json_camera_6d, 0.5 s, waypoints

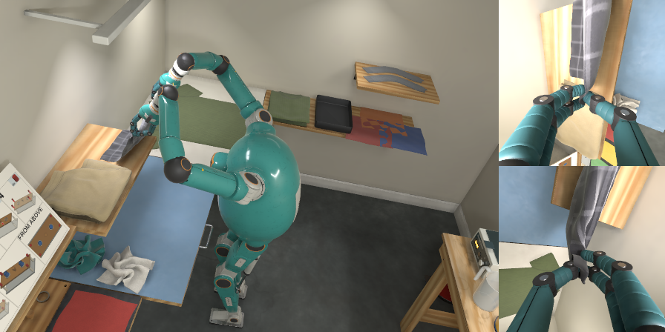R -405 -298 1891, -62 54 56, -77 -30 -56, 0, tips 0 -3 145, 12 6 147, -12 0 146. L -441 -133 1688, -63 54 56, 76 57 31, 0, tips 0 9 146, 12 -2 145, -12 -2 146. Base. Camera 2351, 13 -75 -64
{"right": {"position": [-0.405, -0.298, 1.891], "rotation": [0.138, 0.784, -0.605, -0.772, -0.298, -0.561], "gripper": 0.000, "thumb": [0.000, -0.003, 0.145], "index": [0.012, 0.006, 0.147], "middle": [-0.012, 0.000, 0.146]}, "left": {"position": [-0.441, -0.133, 1.688], "rotation": [0.146, -0.621, 0.770, 0.762, 0.567, 0.313], "gripper": 0.000, "thumb": [0.000, 0.009, 0.146], "index": [0.012, -0.002, 0.145], "middle": [-0.012, -0.002, 0.146]}, "base": [0.000, 0.000, 0.000]}

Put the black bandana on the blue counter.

{"right": {"position": [-0.405, -0.298, 1.892], "rotation": [0.136, 0.785, -0.604, -0.774, -0.297, -0.560], "gripper": 0.001, "thumb": [0.000, 0.020, 0.131], "index": [0.012, -0.012, 0.138], "middle": [-0.012, -0.017, 0.137]}, "left": {"position": [-0.440, -0.133, 1.688], "rotation": [0.146, -0.621, 0.770, 0.762, 0.567, 0.313], "gripper": 0.000, "thumb": [0.000, -0.015, 0.132], "index": [0.012, 0.014, 0.137], "middle": [-0.012, 0.016, 0.136]}, "base": [-0.059, -0.041, 0.000]}
